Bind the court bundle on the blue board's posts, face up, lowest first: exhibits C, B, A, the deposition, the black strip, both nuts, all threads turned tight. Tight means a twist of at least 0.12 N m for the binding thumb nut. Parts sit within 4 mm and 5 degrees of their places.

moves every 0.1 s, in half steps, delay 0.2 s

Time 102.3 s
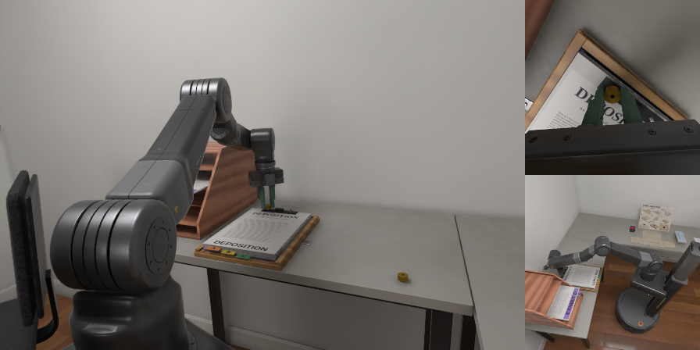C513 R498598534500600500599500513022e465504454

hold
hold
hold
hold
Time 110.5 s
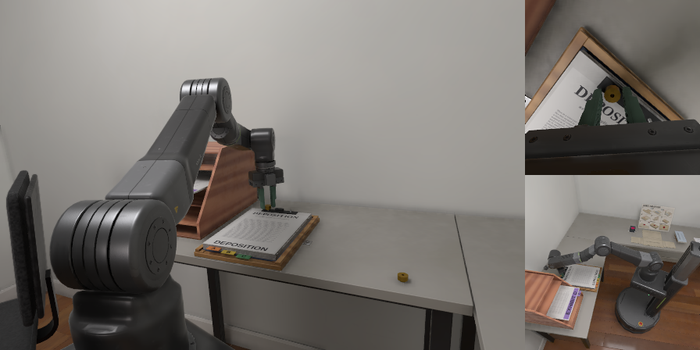C513 R498598534500600500584500554028e465504454

R501498497500390500500
R501498497500390500500
R501498497500390500500
R501496497500390500500
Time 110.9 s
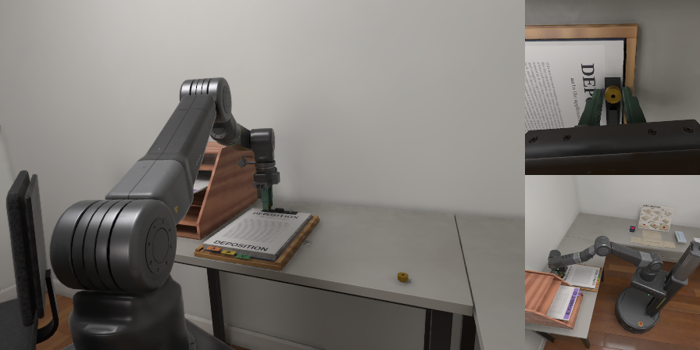C513 R498598534501600500527500596028e465504454

R501498497498390501500
R499498498500390500500
R499498498500390500500
R501496497500390500500
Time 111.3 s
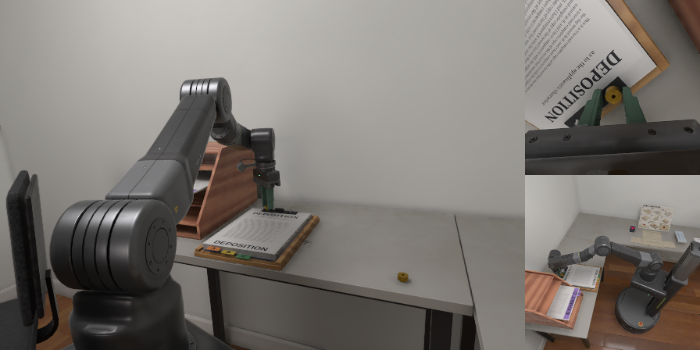C513 R498598534500600500447500585028e465504454

R501498497500390500500
R501498497500388500500
R499498498500388500500
R501498497500390500500
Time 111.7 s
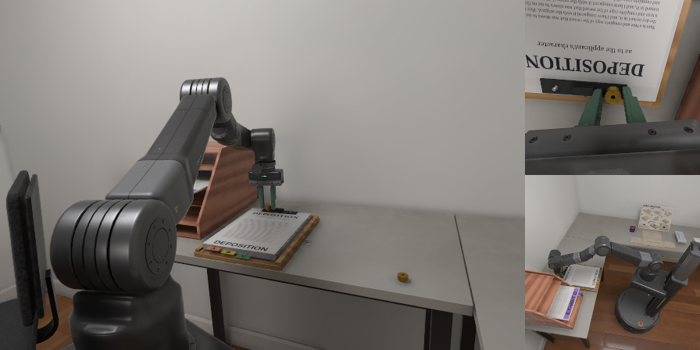C513 R498598534500600500400500507028e465504454

R499498496500390500500
R501496497500390500500
R499496498500390500500
R501498497500390500500
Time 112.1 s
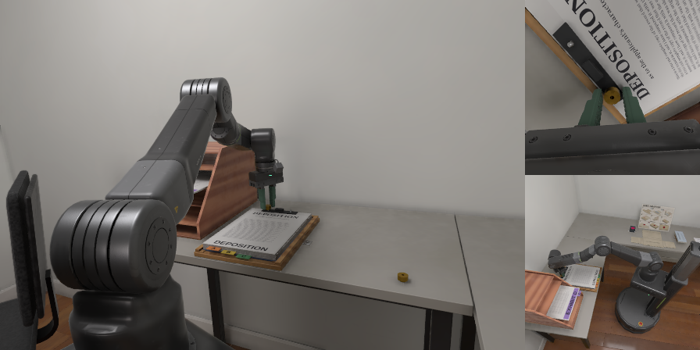C513 R498598534500600500421500438028e465504454

R501498497500390500500
R501498497500390500500
R499498498502390499500
R499498498502390499500
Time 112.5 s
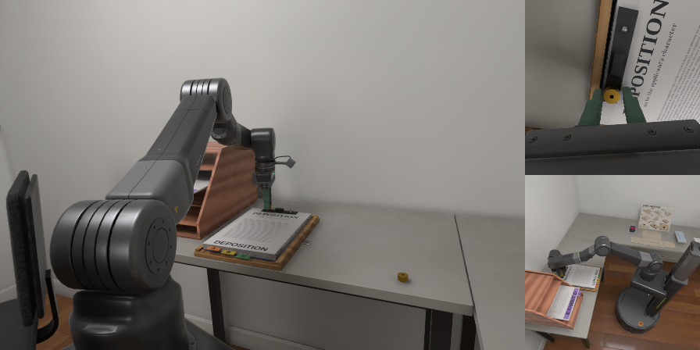C513 R498598534500600499503499400028e465504454

R501498497500390500500
R501498497500390500500
R501498497500396500491
R501496497500434500500
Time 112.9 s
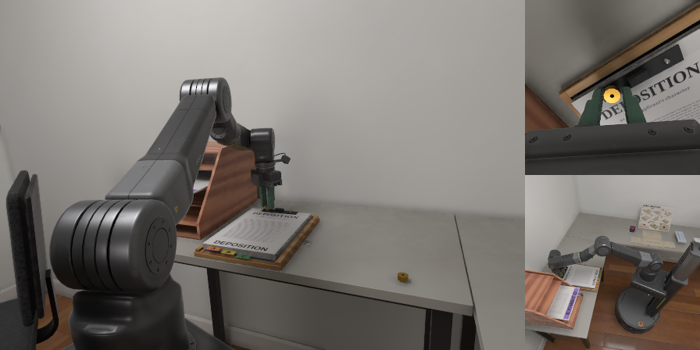C513 R498598534500600500576500435028e465504454

R501498497500476500500
hold
hold
R501498497500500500500
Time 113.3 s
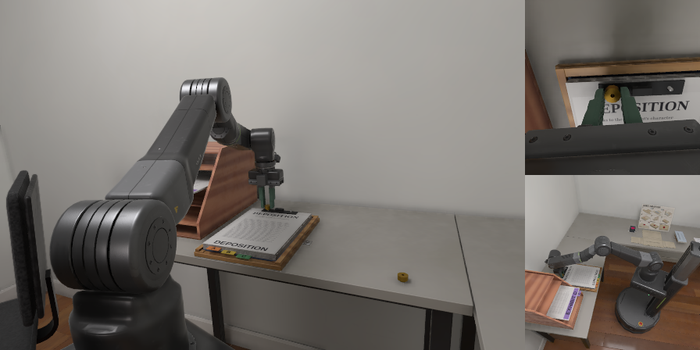C513 R498598534500600500592500460021e465504454

R499498496500500500496
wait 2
R501498497500546500500
R501498497500592500500
R501498497500610500500
R501498497500610500500
R499498496500610500500
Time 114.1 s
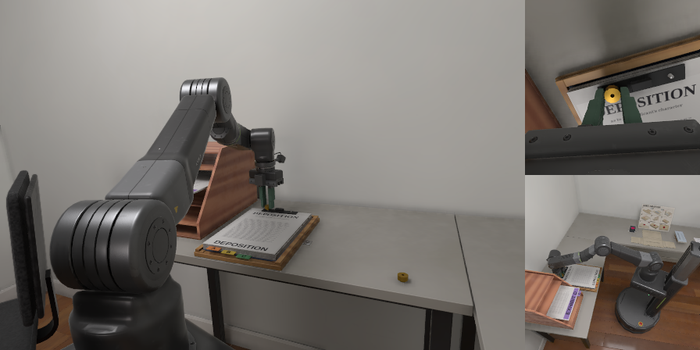C513 R498598534500600500566500425021e465504454

R499498496500610500500
R499498496500610500500
R499498496500610500500
R501498494500612500500
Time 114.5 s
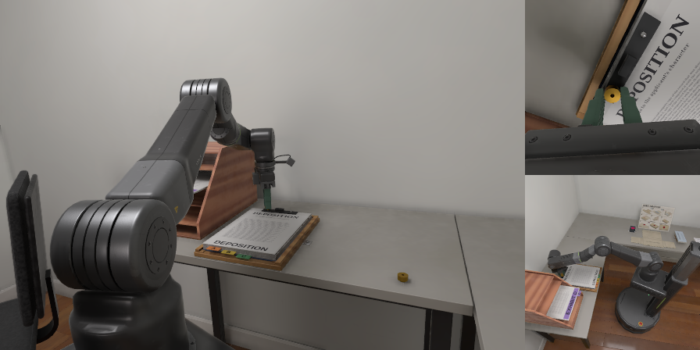C513 R498598534500600500499500400021e465504454

R501498494500612500500
R501498494500610500500
R501498494500610500500
R500498493500610500500
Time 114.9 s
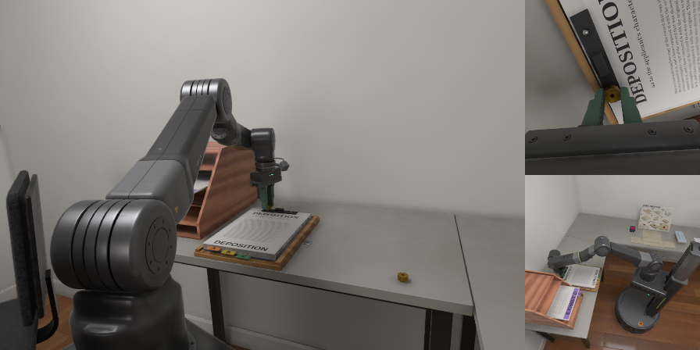C513 R498598534500600500425500434021e465504454

R498498494500610500500
R498498494500610500500
R498498494500610500500
R498498494500610500500
